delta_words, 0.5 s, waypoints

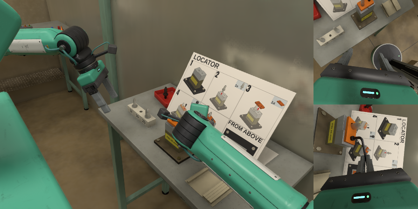R 140 439 606, 28 48 83, 15 -88 45, 5. L -148 390 640, 42 91 -4, -10 0 -100, 80. Base. Camera 1442, 0 53 85, 100 0 0

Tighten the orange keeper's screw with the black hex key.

R left 17 down 7 near 22 tipnear 2 cw 15 close 5 L up 1 near 1 tipaway 0 B500499500
